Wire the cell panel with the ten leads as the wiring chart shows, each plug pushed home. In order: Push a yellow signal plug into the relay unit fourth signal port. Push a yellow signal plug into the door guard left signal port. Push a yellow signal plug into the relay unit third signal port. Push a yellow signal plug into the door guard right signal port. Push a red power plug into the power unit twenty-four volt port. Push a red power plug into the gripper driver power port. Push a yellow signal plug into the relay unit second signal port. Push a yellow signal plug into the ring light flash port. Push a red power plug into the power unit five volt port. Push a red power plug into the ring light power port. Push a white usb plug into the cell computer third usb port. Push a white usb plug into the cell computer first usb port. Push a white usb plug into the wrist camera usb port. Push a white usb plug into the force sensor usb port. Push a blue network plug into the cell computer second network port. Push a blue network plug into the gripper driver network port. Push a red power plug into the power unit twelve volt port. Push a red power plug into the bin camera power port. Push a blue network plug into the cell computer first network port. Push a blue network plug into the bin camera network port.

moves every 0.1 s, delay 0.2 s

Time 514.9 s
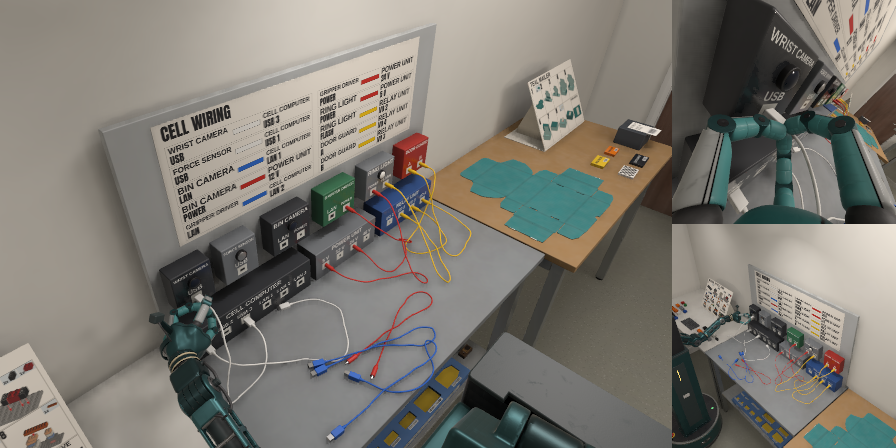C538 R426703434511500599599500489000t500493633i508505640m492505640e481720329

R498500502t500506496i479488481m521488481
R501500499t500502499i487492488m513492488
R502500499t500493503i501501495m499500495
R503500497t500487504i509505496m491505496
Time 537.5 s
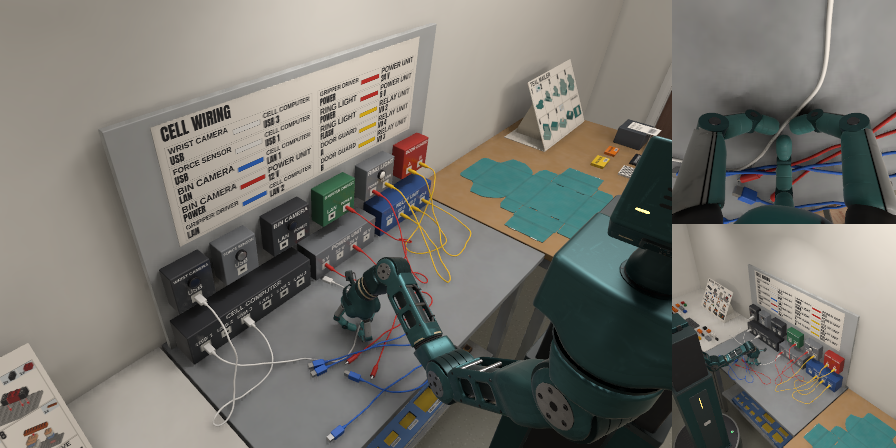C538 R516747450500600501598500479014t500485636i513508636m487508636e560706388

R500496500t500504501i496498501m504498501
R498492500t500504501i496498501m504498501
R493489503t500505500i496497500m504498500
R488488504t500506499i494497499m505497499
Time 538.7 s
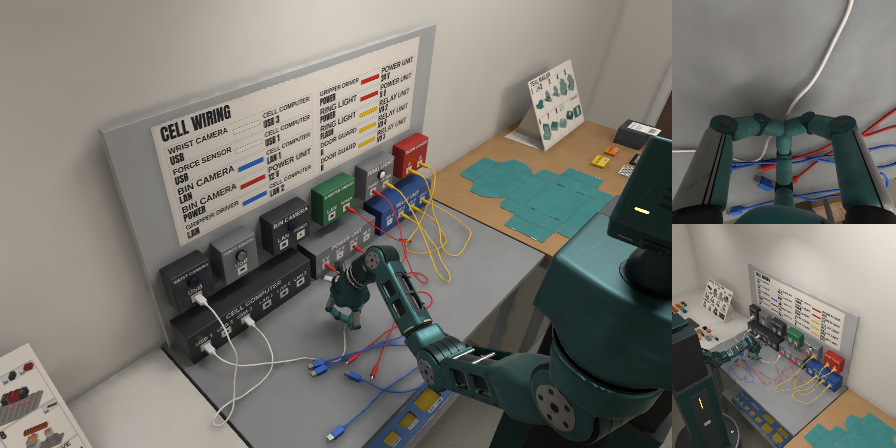C538 R510741453500600500598500479000t500492638i507504638m493504638e555701392

R495496499
R488490497
R480483493
R474478490
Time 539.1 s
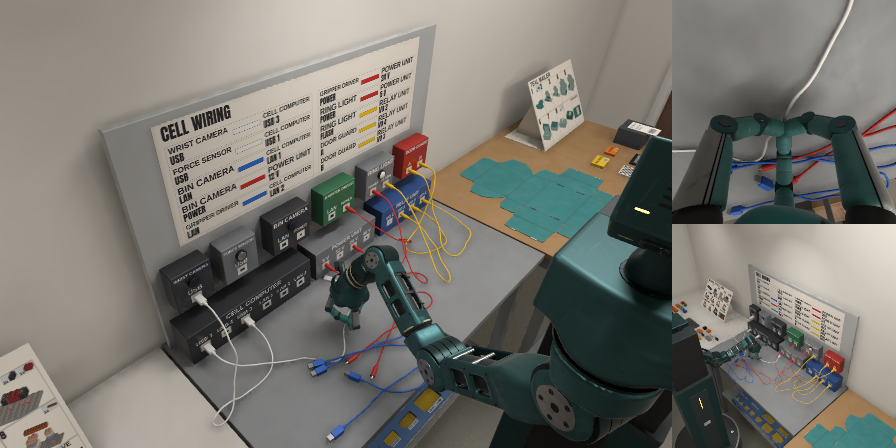C538 R509740452500600500598500479000t500492638i507504638m493504638e555701392

R471476486
R471476482
R473476478
R475478476
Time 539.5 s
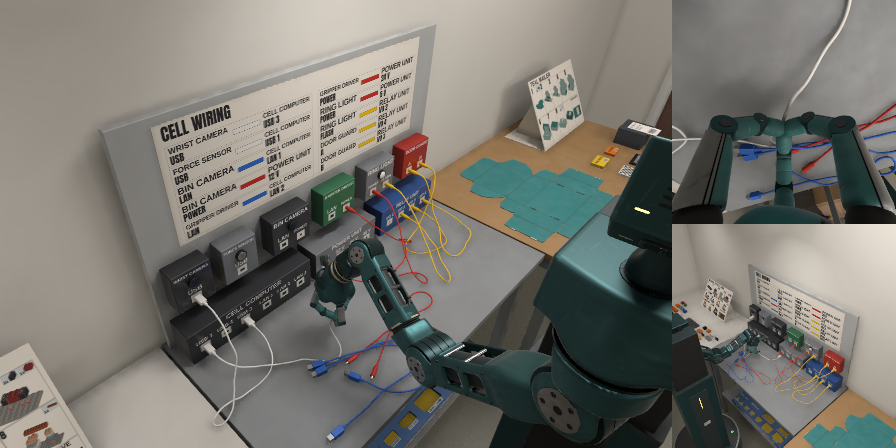C538 R499731448500600501598500479000t500492638i507504638m493504638e548698392

R475481473
R476485470
R478491466
R481498464
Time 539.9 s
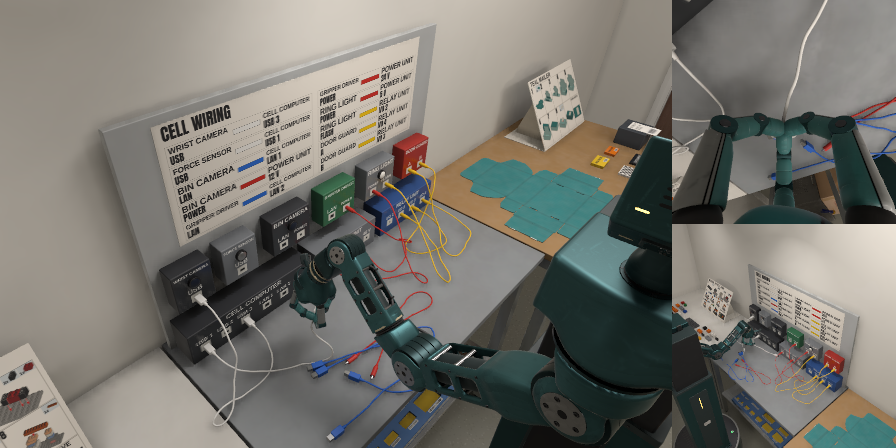C538 R487722437500600501598500479000t500492638i507504638m493504638e541696388

R485506462
R488512462
R490518465
R492524468
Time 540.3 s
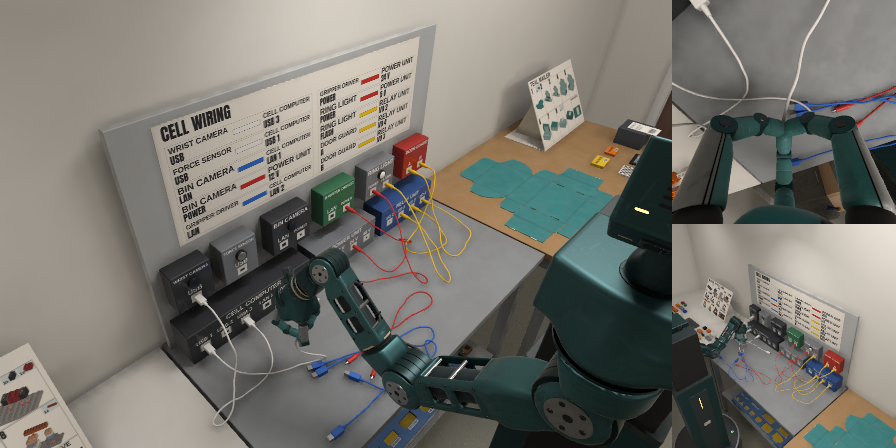C538 R479721422500600501598500479000t500492638i507504638m493504638e536699380

R494530473
R495533479
R497533485
R498529491
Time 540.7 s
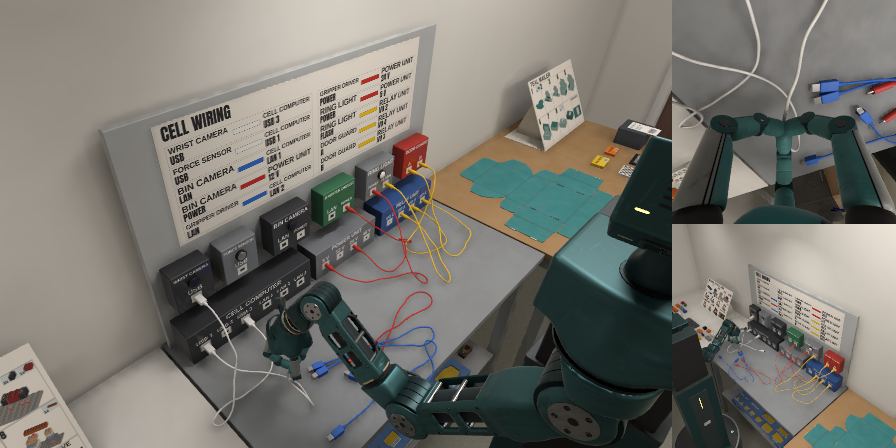C538 R476731408501600501598500479000t500492638i507504638m493504638e538707370

R499522496
R500515498t500515488i482489482m518490483
R501507499t500505498i491495494m509495494
Rt500486509i513507509m487507509
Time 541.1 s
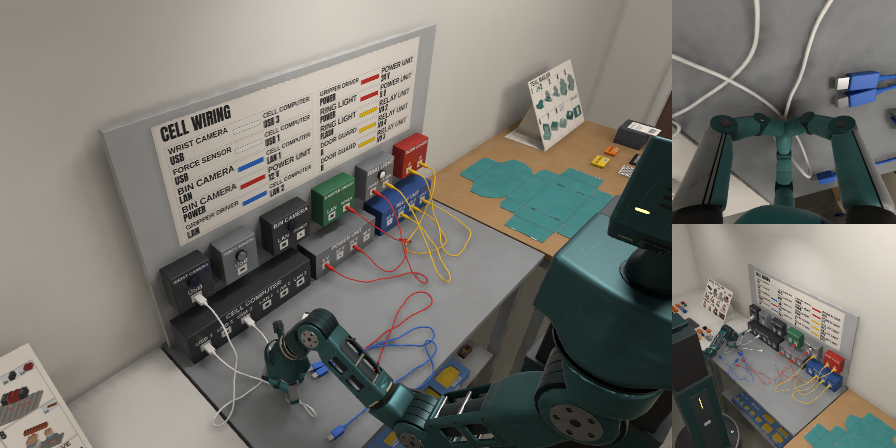C538 R475743403501600500598499479000t500492638i507504638m493504638e542711365

R500500500t500464514i527516512m473516512
Rt500464512i533519512m466520513
Rt500464508m467519509
Rt500471504i516509504
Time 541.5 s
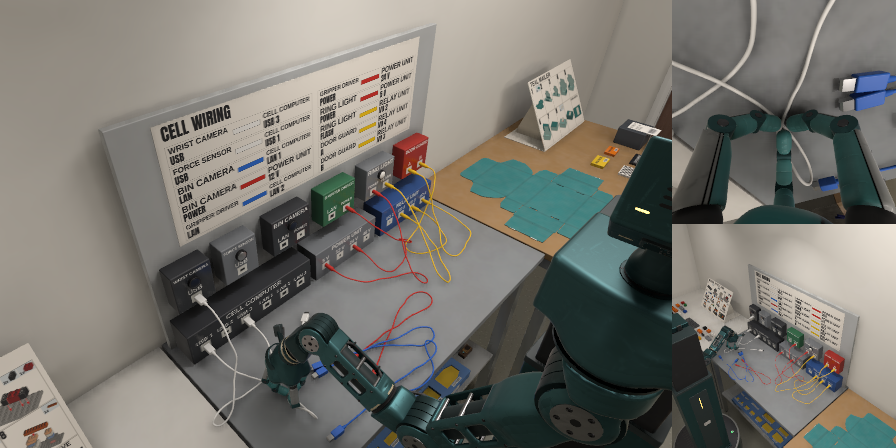C538 R475745403500600501598500479017t500484644i516510646m486508644e543712364

Rt500478501i510506502m485509502
Rt500486500i507504501m488507501
Rt500493499m491505501
Rt500493502i491495499m508495500
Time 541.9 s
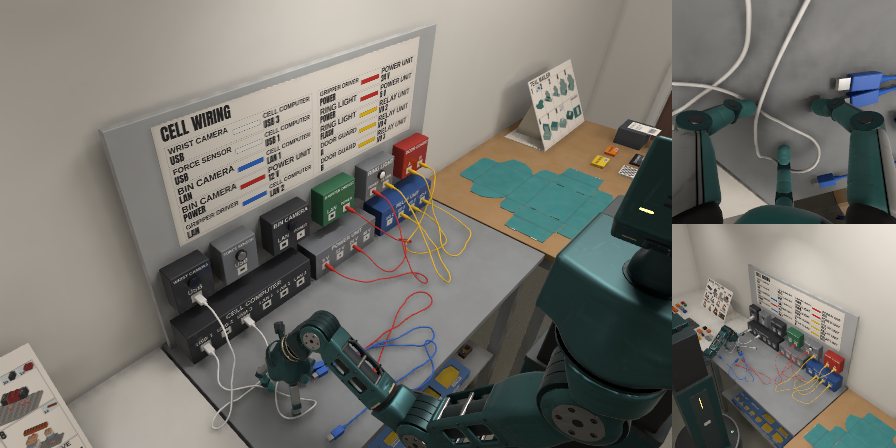C538 R475743403499600501598501479077t500452650i540523652m459523652e542711365

Rt500510501i476486488m524486491
Rt500521500i467481482m534480485
Rt500522498i476486481m527484483
Rt500506501i517510507m483510506
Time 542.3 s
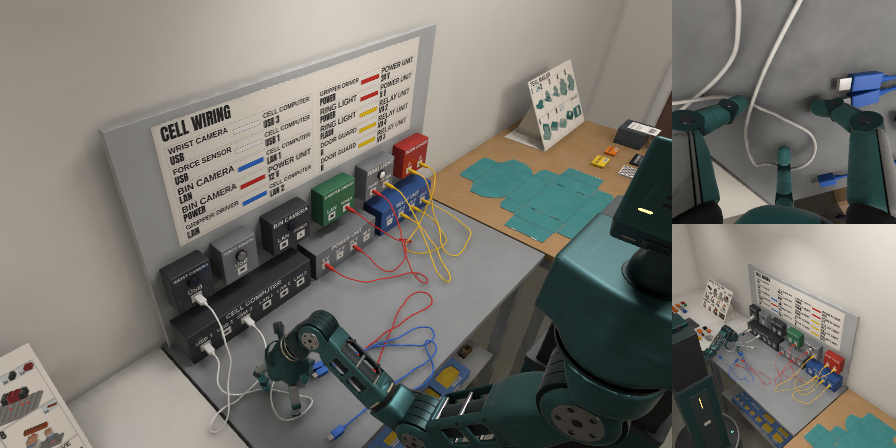C538 R475743403500600501598501479072t500446651i532519650m465520651e542711365

Rt500501501i528516516m473516513
Rt500499502
hold
Rt500505500
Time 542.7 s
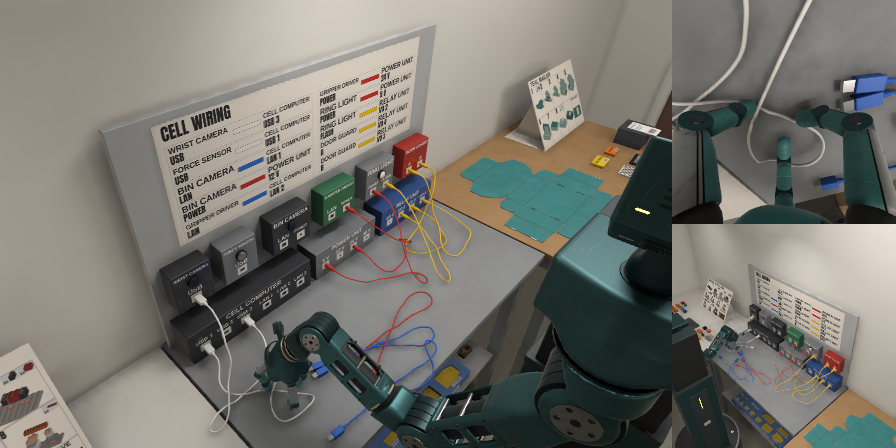C538 R474743403498600502598503479058t500454652i528516648m471517649e543712364

Rt500505499
R503508499m498501501
R501503500t500502499
R500497501m497502501
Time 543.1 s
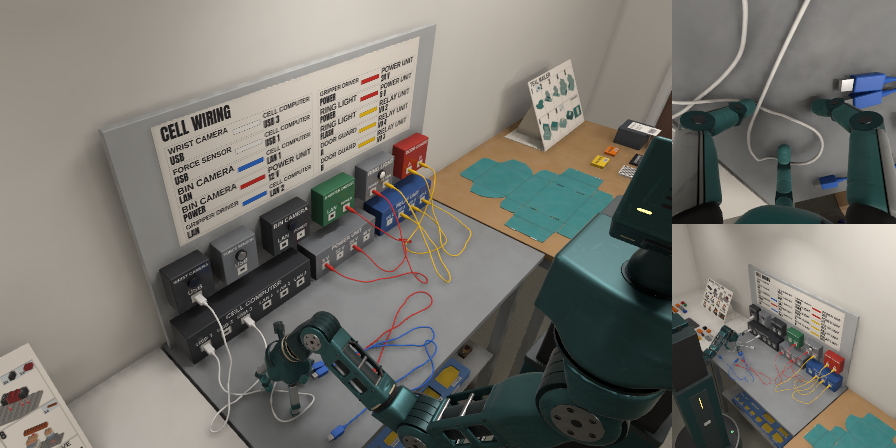C538 R474743403498600501598503479073t500454652i539522652m462522652e543712364

R500485501
R500472501m500500499
R500468501t500499501m501499500
R500471500t500498501
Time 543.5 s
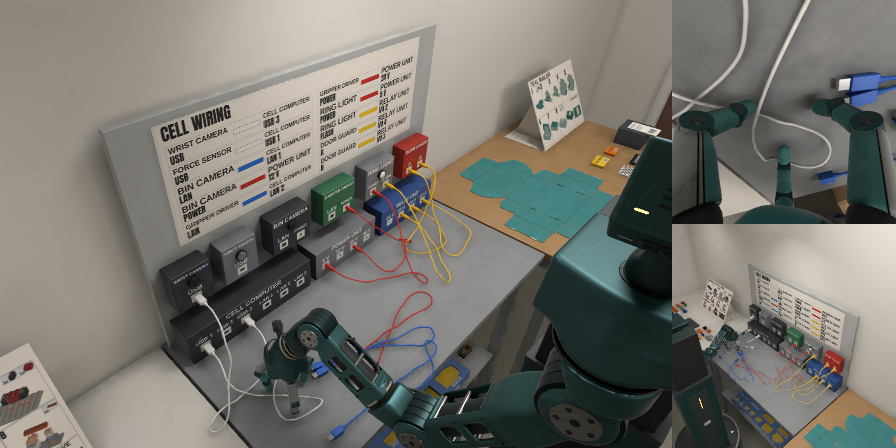C538 R474740403500600501598500479074t500456652i539523653m459524653e541710366

R500479500
R500487500t500504496i497499498m502499499
Rt500509490i493496490m507496491
Rt500512486i489494484m510494485
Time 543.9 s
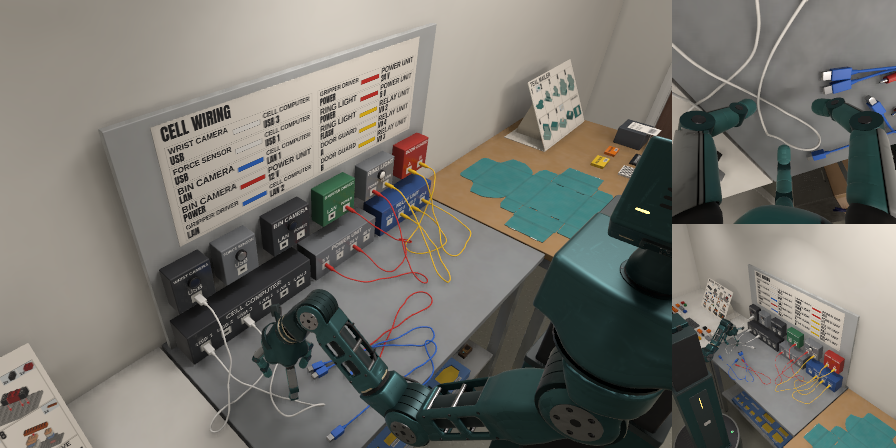C538 R474728403500600501598500479074t500455652i539523653m460523653e537707368

Rt500511488i490494487m510494486
Rt500509494i491495493m509495492
Rt500505498i491495498m510495497
Ri495497499m509495499
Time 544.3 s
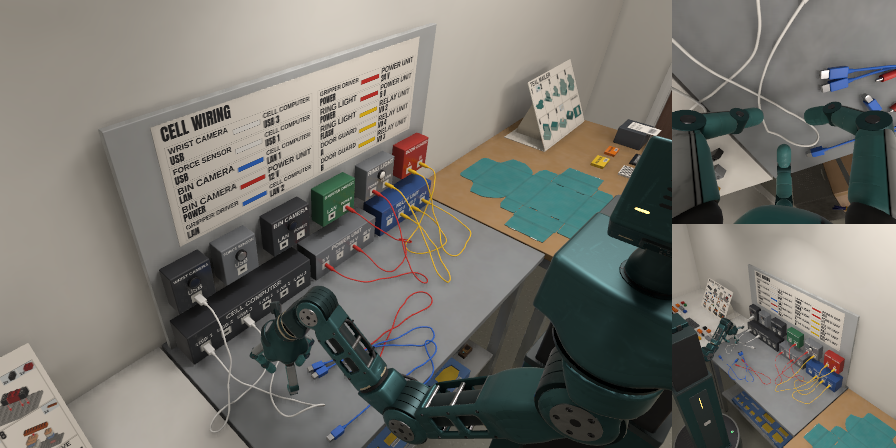C538 R474727403500600500598500479049t500467639i528516638m471517639e536706369

Rt500502500i495497500m505497500
Rt500505499i496498500m504498500
Rt500507500
hold
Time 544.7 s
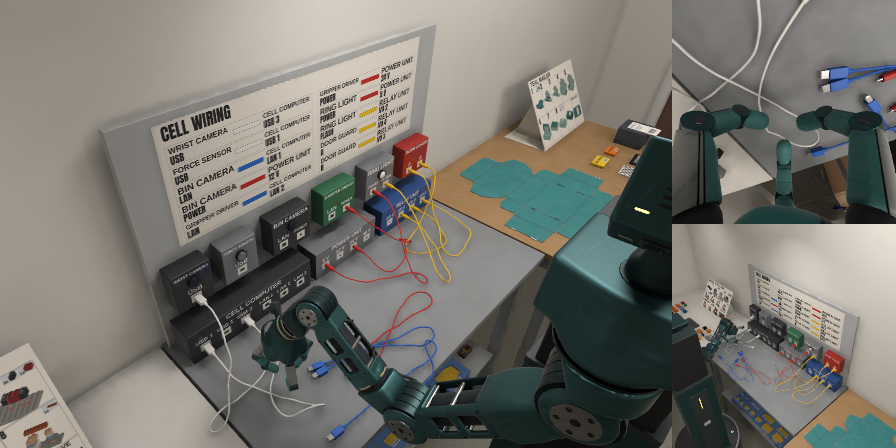C538 R474727403500600500598500479032t500473637i521512636m481511637e536706369

Rt500499500
Rt500501498i496498498m504498498
Rt500502500i499500500m501500500
Rt500502499i498499499m502499499
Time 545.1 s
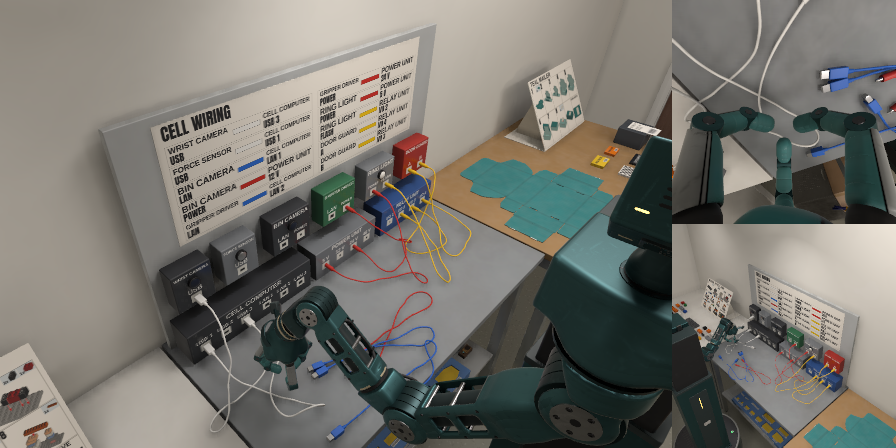C538 R474727403500600501598500479024t500479637i518510636m483510637e536706369

Rt500501501i501501501m498501501
hold
hold
R499494502501499500500
R498487506504497499500
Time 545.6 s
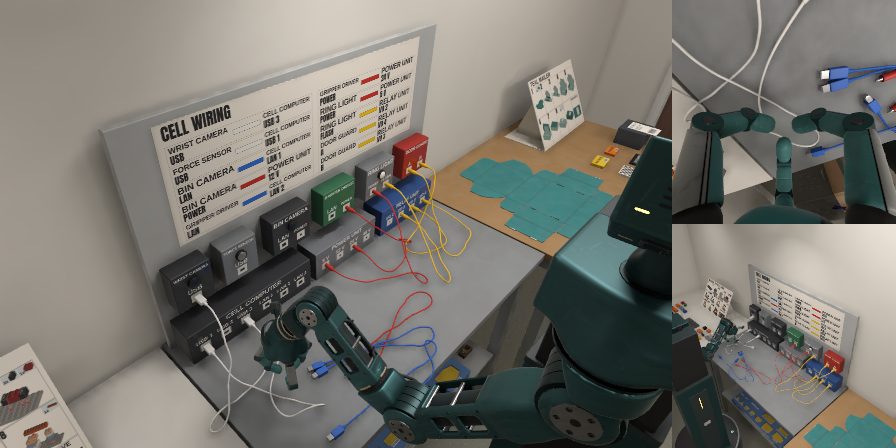C538 R474727403500600501598500479022t500480637i516510636m483510636e536706369

R496480515508494496500
R494478524513490493500i501501500
R490486535518486490500
R489499542521483487500
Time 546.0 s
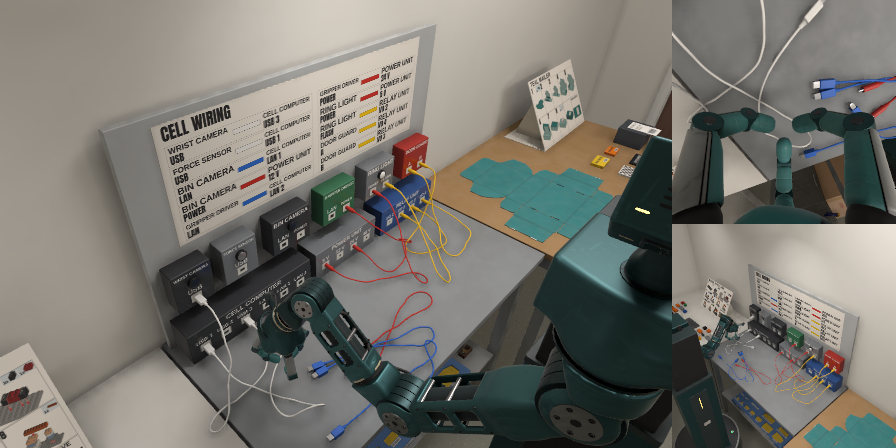C538 R473720409504599510599498485023t500480637i517510636m483510637e533703370

R491519539521484486500
R494536531519486486500
R499540522513490491500
R503534515507495496500
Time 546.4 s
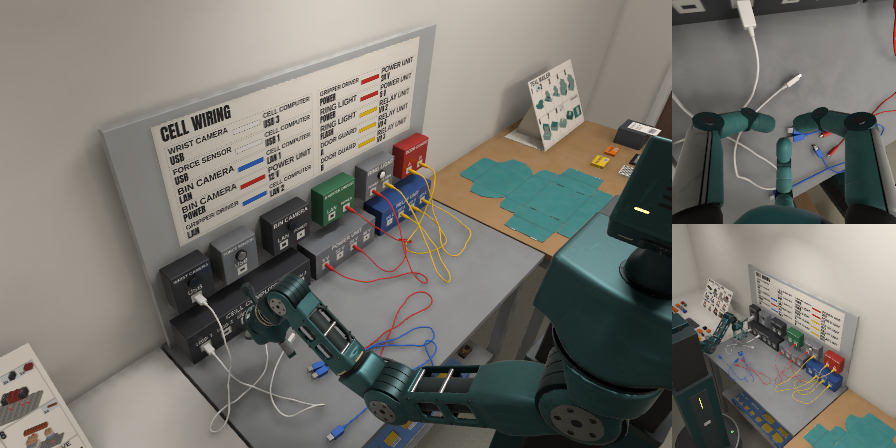C538 R469724426516590540598480505024t500480637i518510637m483510637e527696372

R504524510
R503515506
R502507503
hold
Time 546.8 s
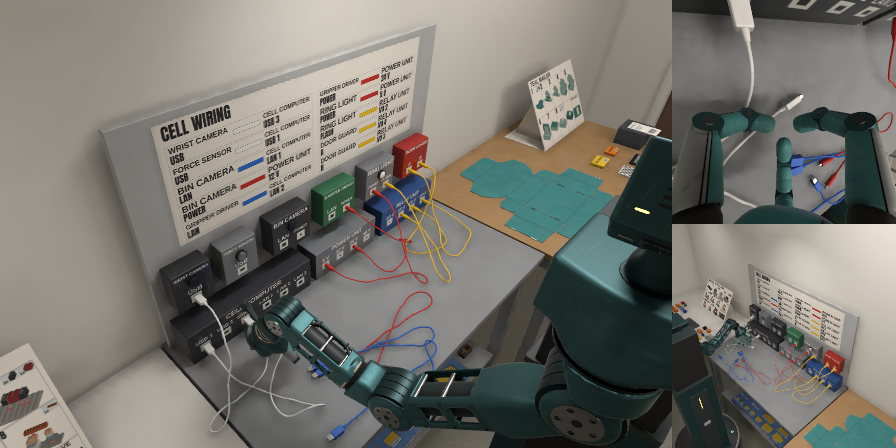C538 R469736432519585550596473509024t500480637i518510637m483510637e529699371

R500500500
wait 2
R502501507500501500500t500498500i501501500m498501500
R505503514500502500500t500497500i502501500
R508504522500504500500t500495500i504502500m496503500
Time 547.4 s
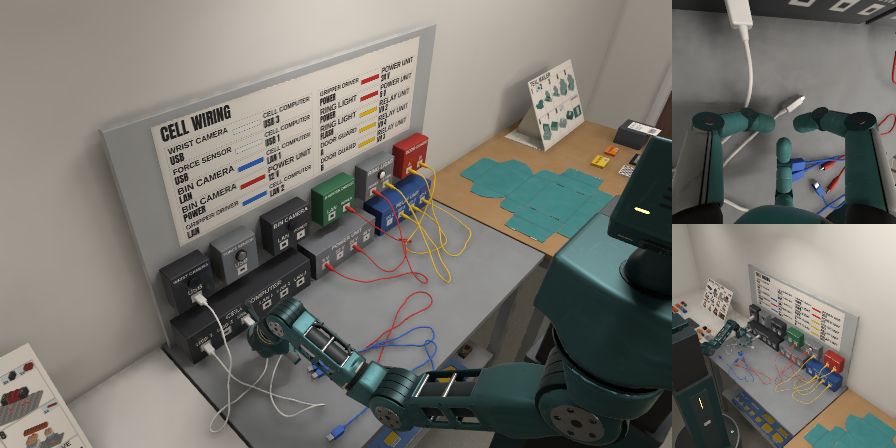C538 R470737433519585550596473510024t500480637i518510637m483510637e530700371

R509506526500505500500t500498500i502501500m498501500
R507509521t500497500i503502500m497502500
R504512511500501500500
R502511503
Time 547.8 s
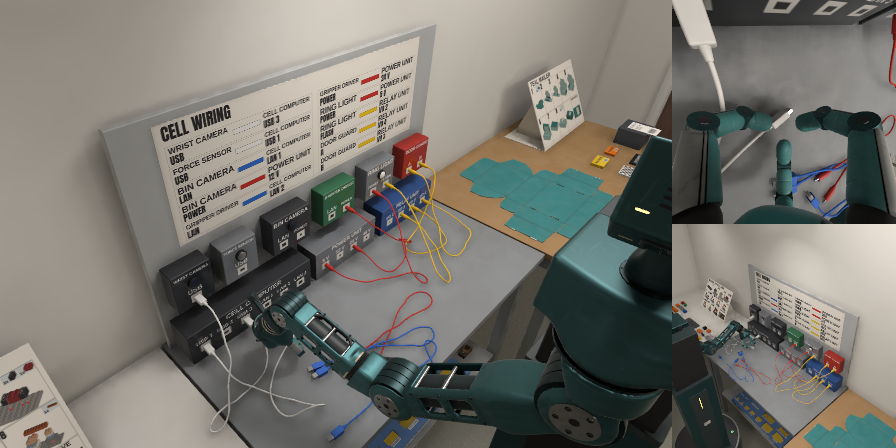C538 R473739442522585549596473504031t500476637i521512637m479512637e530696376

R503510499t500499500
R506507496
R509502495
R510500495
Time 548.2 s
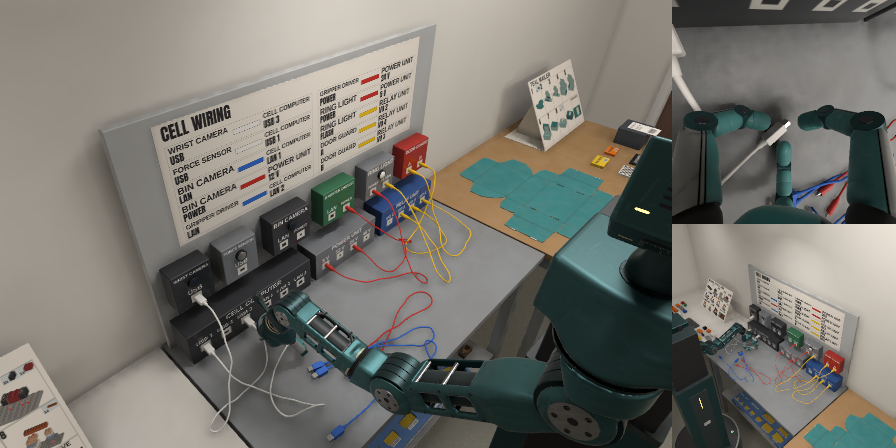C538 R474744444522585548596473503035t500474637i522513637m478513637e531696377

R509500496
R505498498
R500495500
R495489500
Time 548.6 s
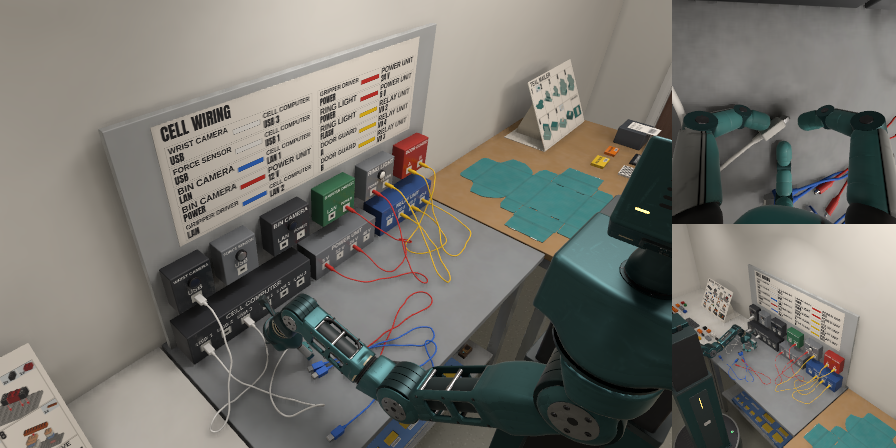C538 R478745442522585548596473503035t500474637i523513637m478513637e534701375

R492484497t500504500i497499500m503498500
R489485486t500503499i497498499m503498499
R486490475t500506497i493496496m507496496
R489495476t500503500i497498500m503498500
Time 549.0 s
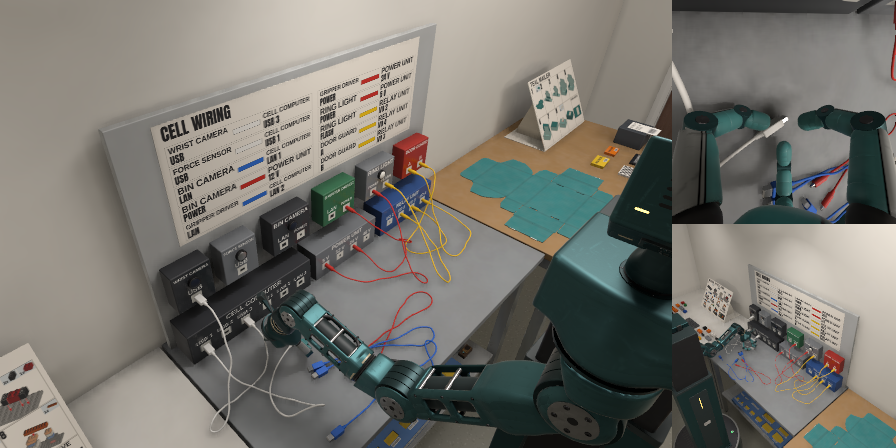C538 R477740442522585548596473503034t500475637i522513637m478513637e532699375

R493498484t500502499i496498498m504498498
R497499493500501500500t500499501i501500502m500500502
Rt500501499i498499499m502499499
Rt500505497i493496496m507496496
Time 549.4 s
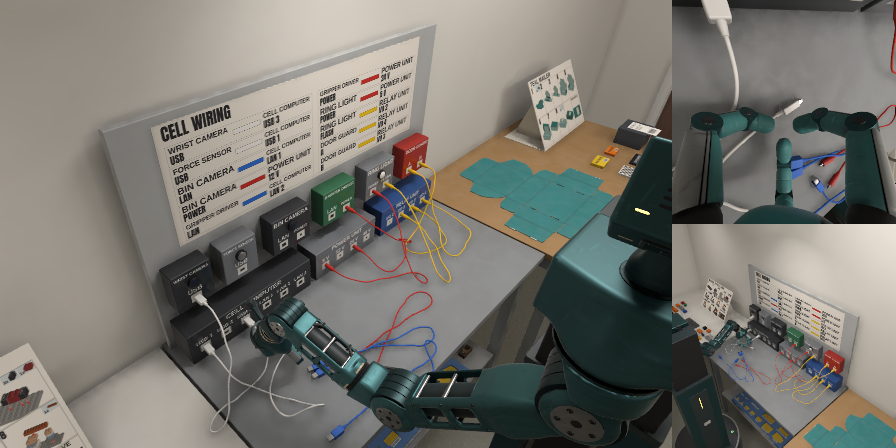C538 R472737433522585549596473504023t500479636i517510635m483510635e530700371

Rt500501500i499500500m501500500
Rt500499502i503501502m497502502
hold
R500500500
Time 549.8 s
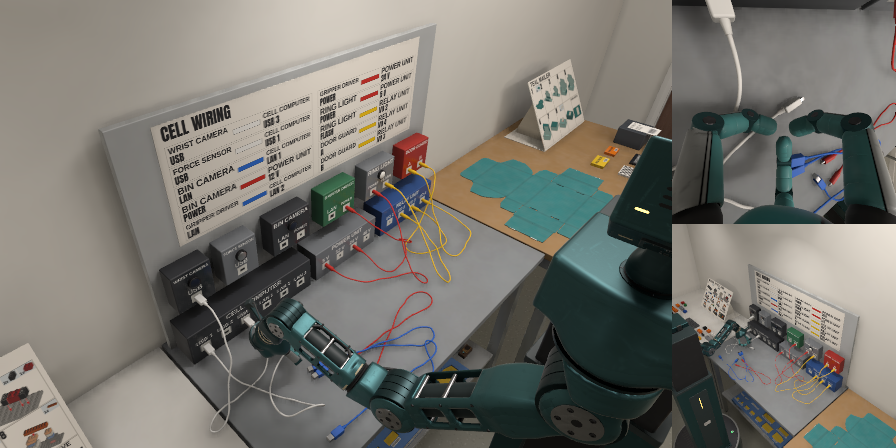C538 R472737433522585548596473503015t500482634i513508633m487507633e530700371

hold
R500500501t500499501i501501501m499501501
R503502506500502500500t500499500
R506503513500504500500t500497500i502501500m498501500
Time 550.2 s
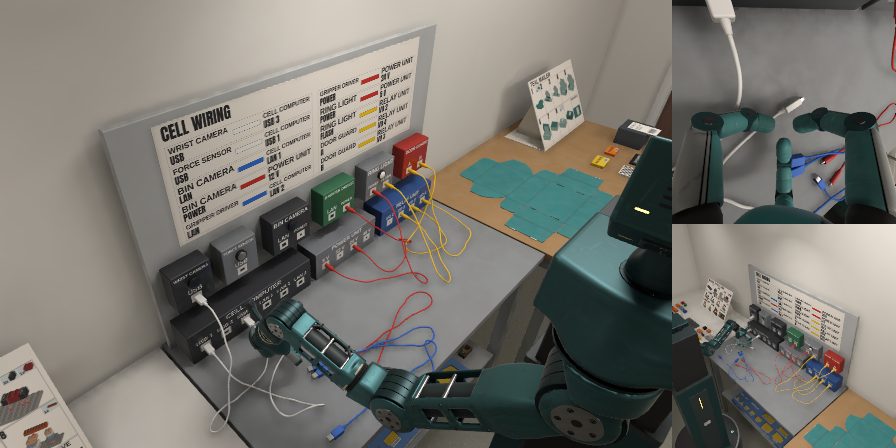C538 R472737433522585548596473503024t500480636i517510636m483510636e530700371

R509505521500506500500t500497500i503502500m497502500
R511508525500508500500i502501500m498501500
R509510519500506500500t500498500i502501500m498501500
R505511510500503500500t500499500
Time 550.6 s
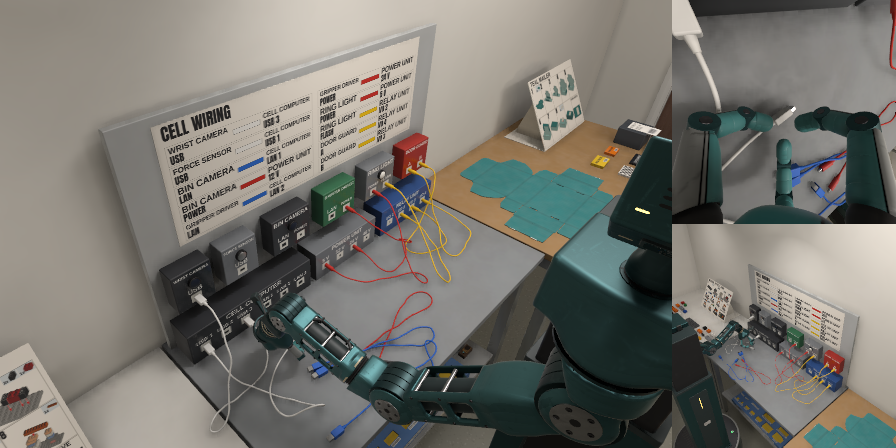C538 R475739439526585546596473496029t500477637i520511636m480511636e530698374

R503512503
R502510500
R504506497
R505501496
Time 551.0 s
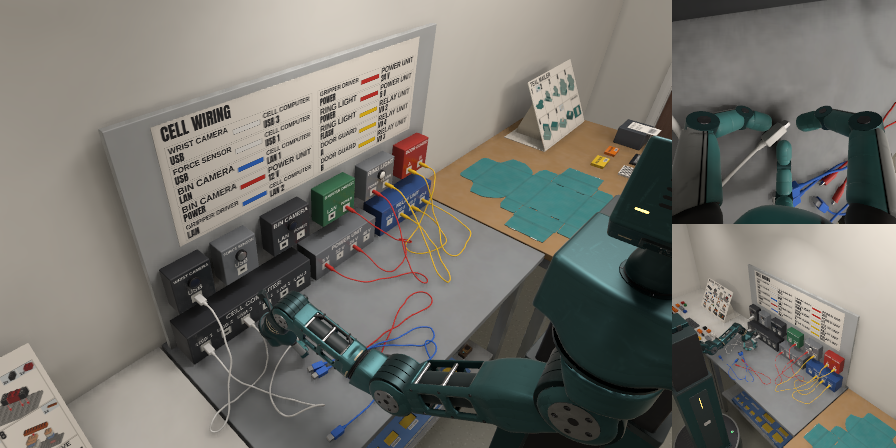C538 R477744443528585545596473491032t500476637i521512636m479512636e530696377

R505498496
R505497497
R505496497
R505496497
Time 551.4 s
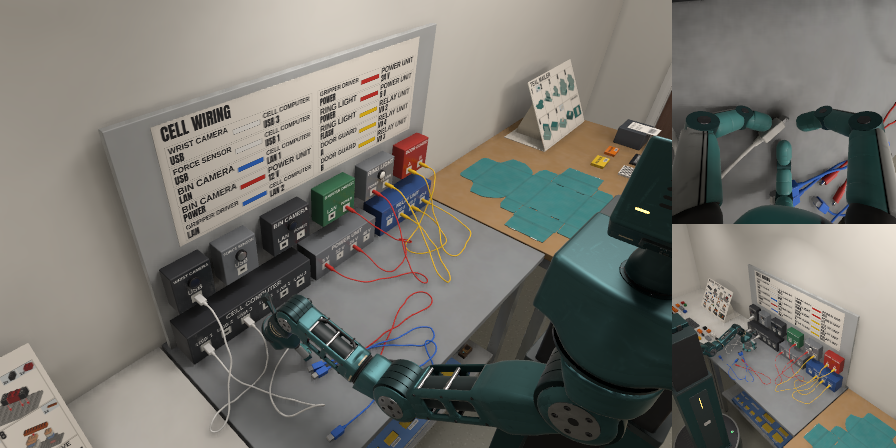C538 R479744442528585545596473492032t500476637i521512636m479512636e532699375

R505497496
R505496496
R501491497
R494485496t500503500i498499500m502499500
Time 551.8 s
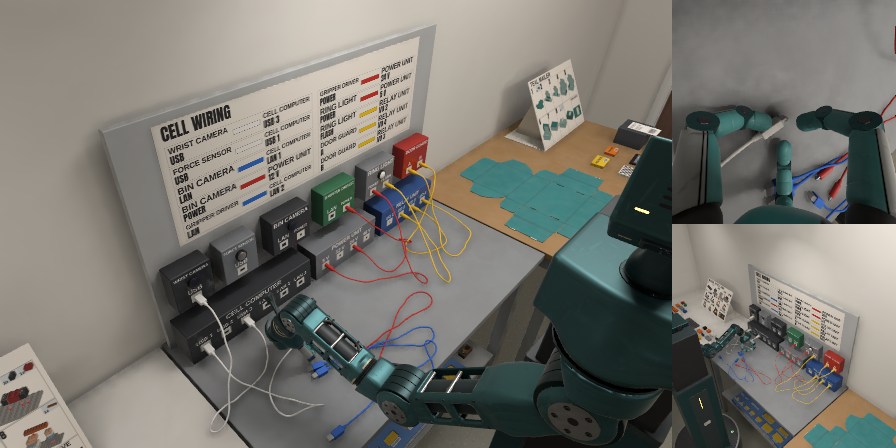C538 R481743441528585545596473492032t500476637i521512636m479512636e534701374

R485487487t500502499i498499499m502499499
R480493478t500505497i494496496m507496496
R483496480t500499500i499500500m501500500
R489497487t500503499i495497498m505497498
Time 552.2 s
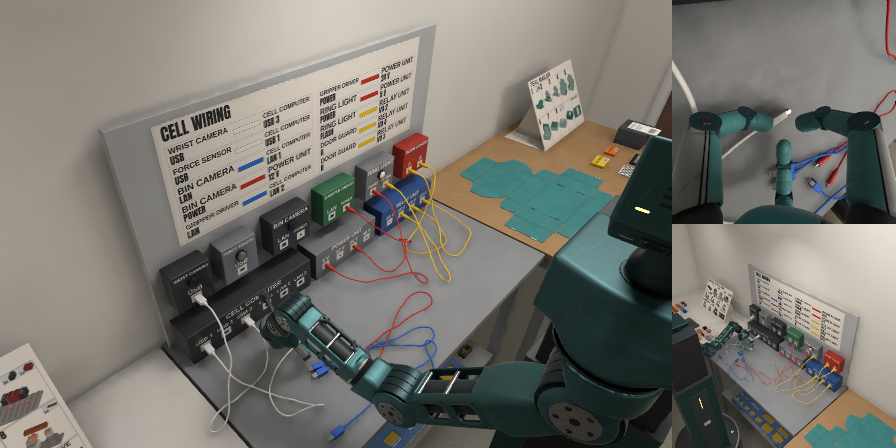C538 R477738437528585545596473492028t500478636i520511636m481511636e532700373

R495499494t500500501i501500502m499501502
R499500498t500502499i497499499m503498499
Rt500505497i493496496m507496496
Rt500500501i501501501m499501501
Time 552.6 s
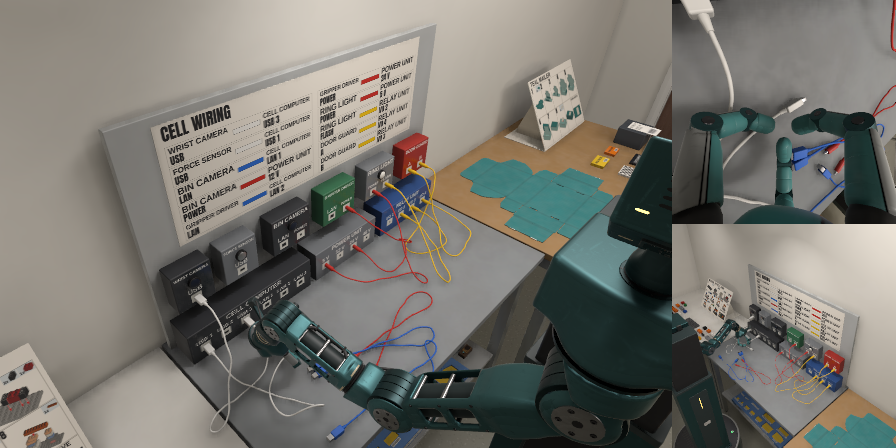C538 R473737431528585545596473491022t500480635i516509635m484509635e529699370

hold
hold
R500494500
R500486500
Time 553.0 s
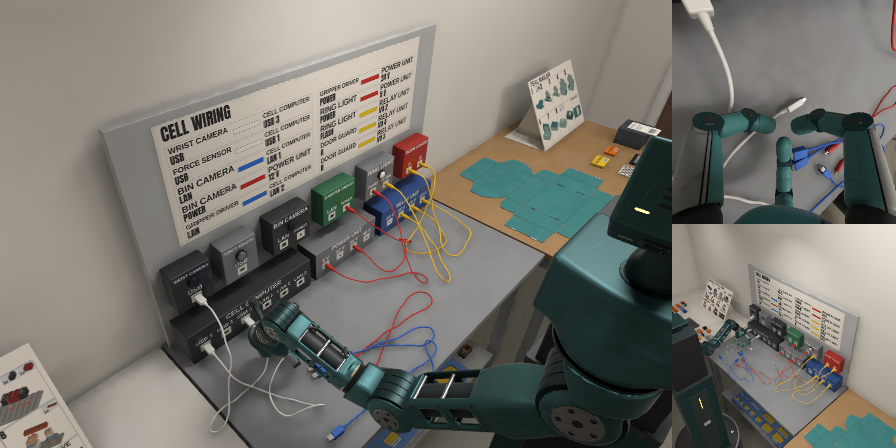C538 R473737431528585545596473492021t500481636i516509635m484509635e529699370

R500475500
R500467500
R500459500
R500455500
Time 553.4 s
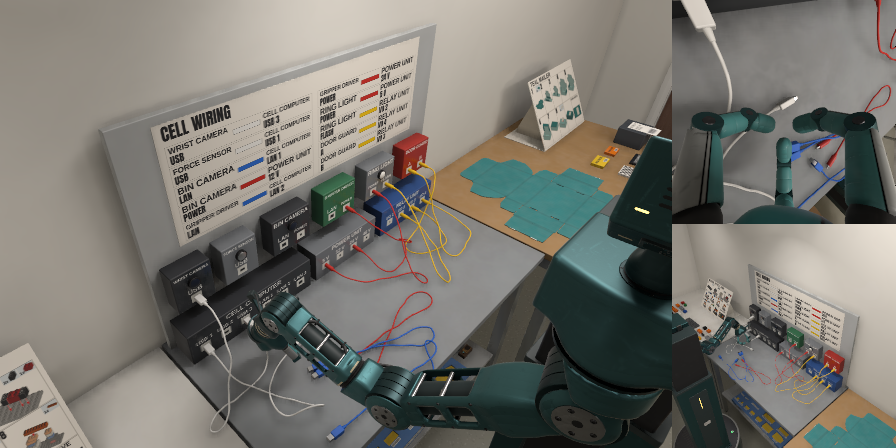C538 R473729431528585545596473492023t500480636i517510636m483510636e528698371

R500454500
R500455500
R500459500
R500466500
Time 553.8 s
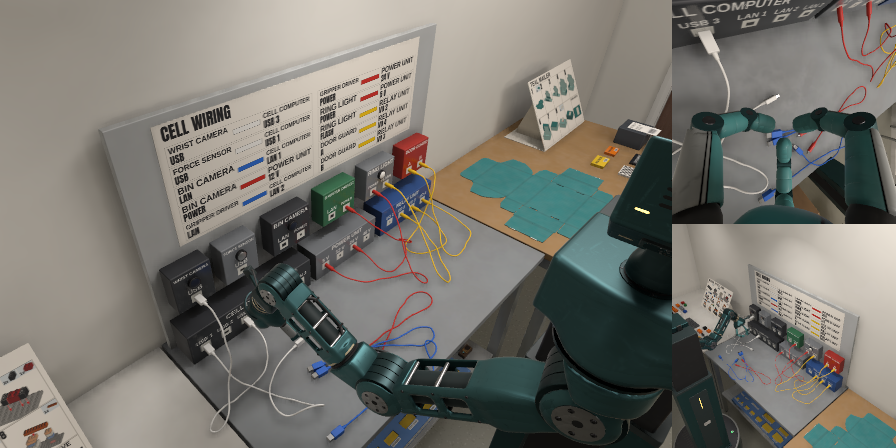C538 R473710431527585545596473492023t500480636i517510636m483510636e523691374

R500476500
R500485500
hold
R500498500
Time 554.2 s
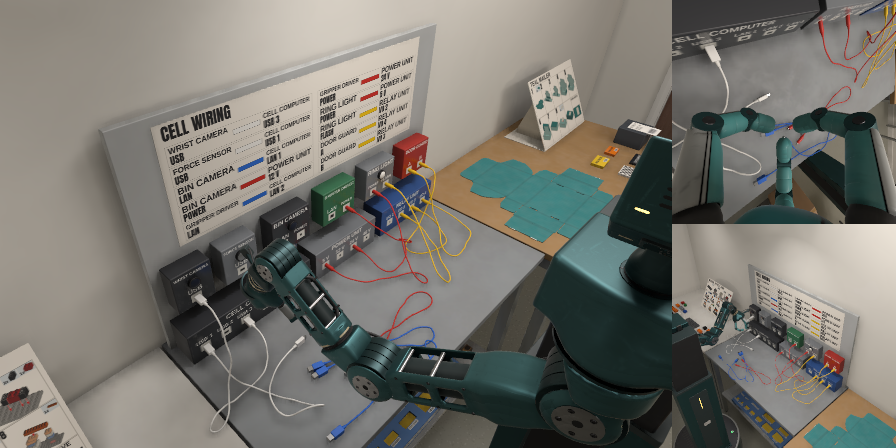C538 R473697431528585545596473492023t500480636i517510636m483510636e519684376

hold
hold
B501500500
B510500503
B524500509
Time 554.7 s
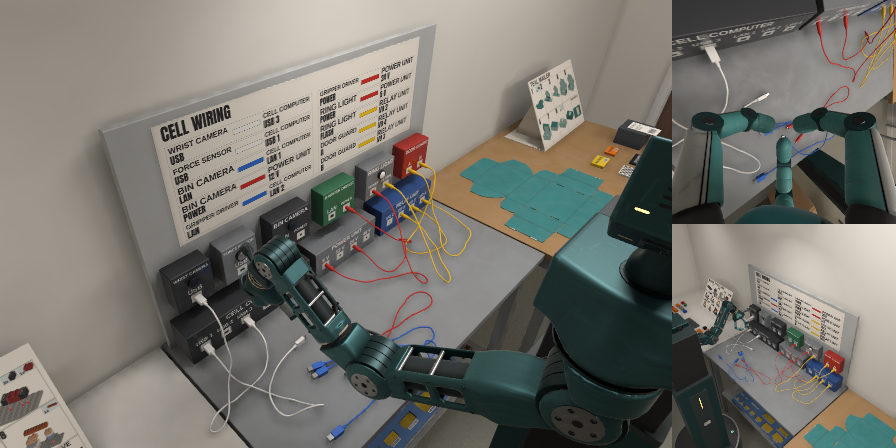C538 R473696431528585545596473492023t500480636i517510636m483510636e519683376

B534500513
R496501495501500500500 B534500514
B525500511
hold
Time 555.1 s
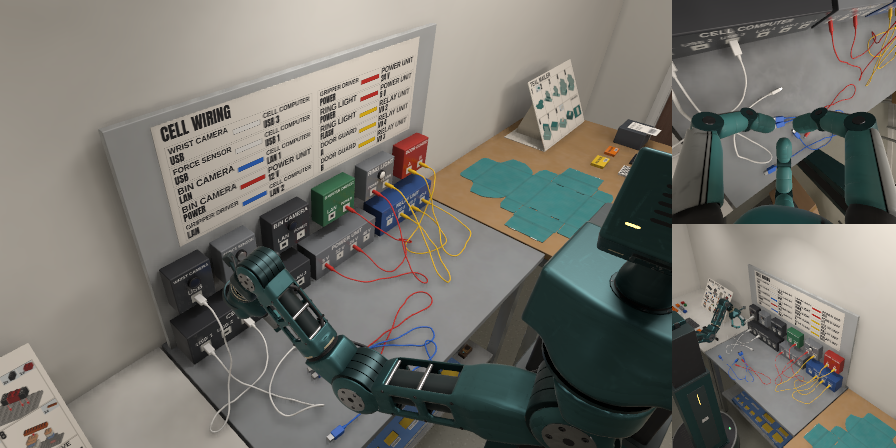C538 R464696421527585546596473494023t500480636i517510636m483510636e512683369

hold
hold
hold
hold
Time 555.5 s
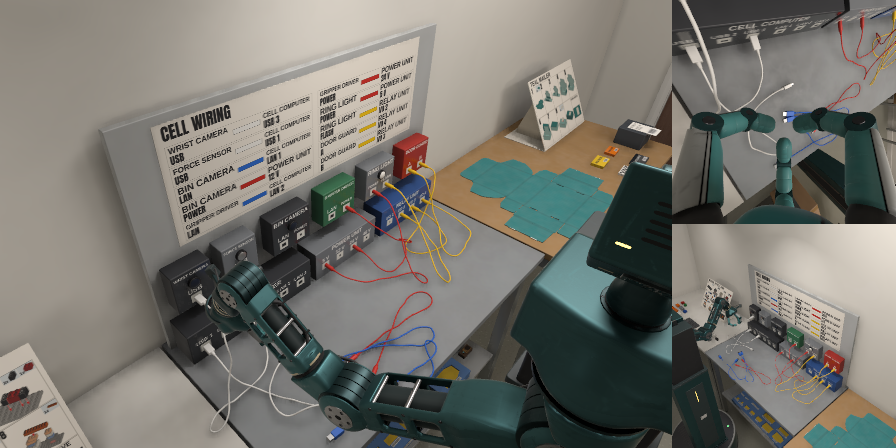C538 R460696416526585547596473495023t500480636i517510636m483510636e507683362

hold
hold
hold
hold
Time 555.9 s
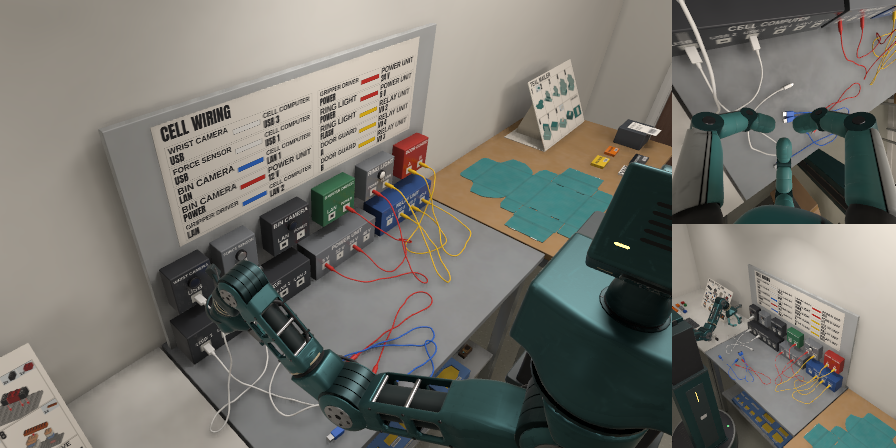C538 R459696415526585547596473495023t500480636i517510636m483510636e507683363

hold
R499501499
R500506500e500506500
R501513500e500514500
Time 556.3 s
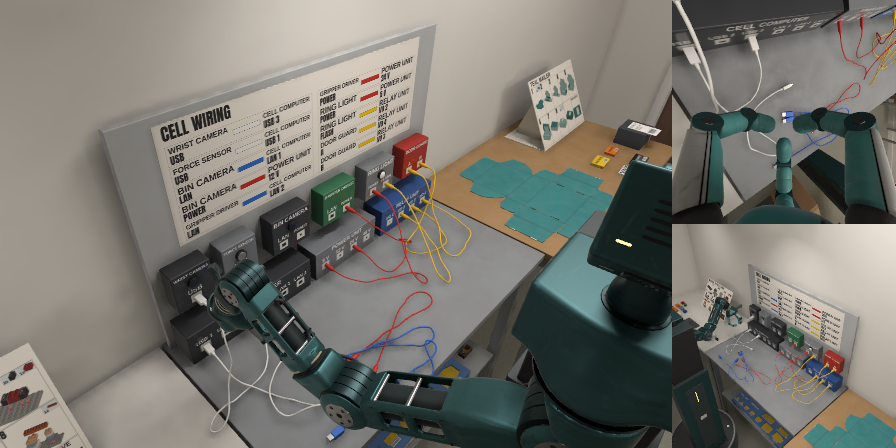C538 R460696416526585547596473495023t500480636i517510636m483510636e507683363

R501520500e500520500
R500525500e501523499
R499525500e501523499
R500522500e500522500
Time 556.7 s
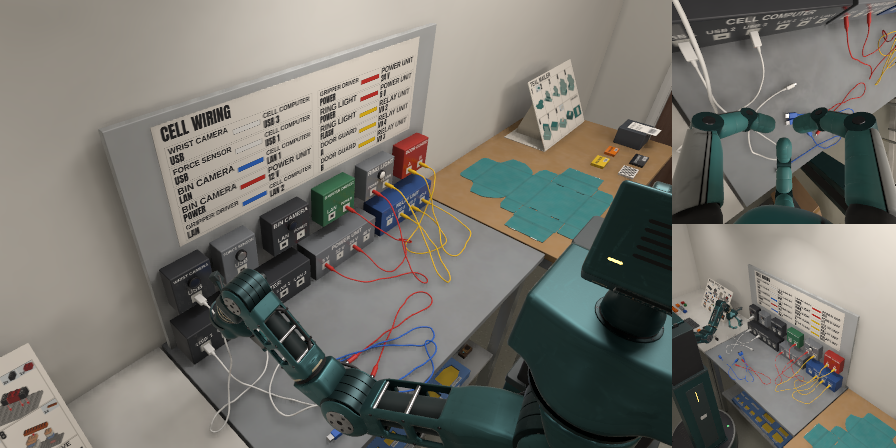C538 R460703416526585547596473495023t500480636i517510636m483510636e507688363

R500521500e500522500
R500522500e500522500
R500522499e500522500
R500521499e500521500
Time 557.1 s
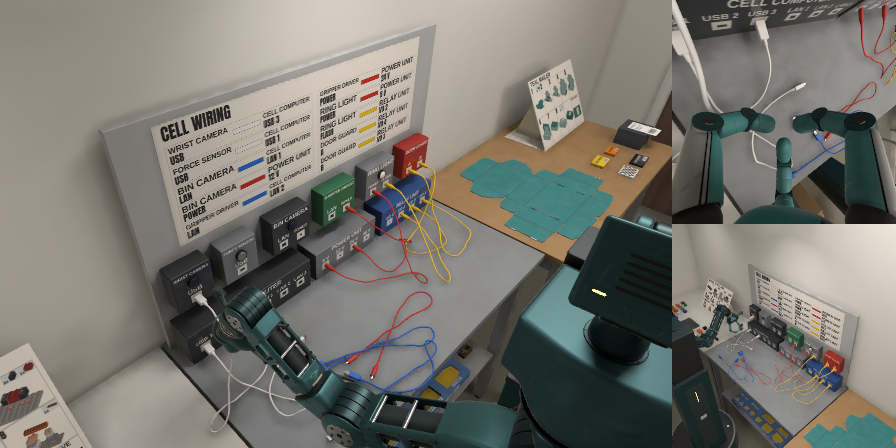C538 R460713416526585547596474495023t500480636i517510636m483510636e508698362

R500517500e499519500
R501510500e498514501
R501503500
R500500500
